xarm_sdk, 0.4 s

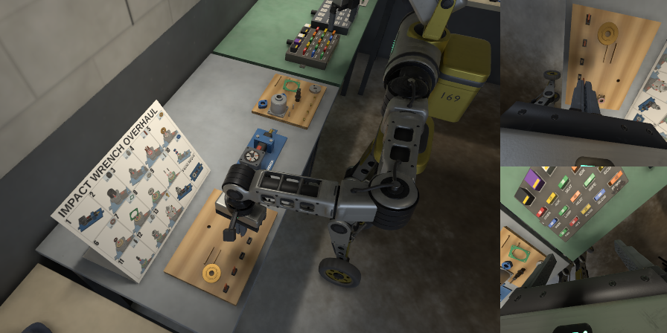R 329 -431 189, 0 0 -100, -50 -87 0, 110. L 315 573 143, 1 0 -100, 100 -7 1, 2. Base. Camera 131 927 911, 25 -56 -79, -91 -41 0
right.set_servo_cartesian([329.1, -430.9, 189.2, -179.8, -0.1, -30.0])
right.set_gripper_position(850)
left.set_servo_cartesian([315.3, 573.5, 143.3, 179.6, -0.1, 86.2])
left.set_gripper_position(15)
base.move(0.0, 0.0, 0.0)

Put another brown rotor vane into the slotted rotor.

right.set_servo_cartesian([329.4, -430.9, 189.3, -179.8, -0.1, -30.0])
left.set_servo_cartesian([348.6, 492.8, 149.7, 180.0, -0.1, 69.8])
left.set_gripper_position(0)
base.move(-0.2, 0.0, 0.0)
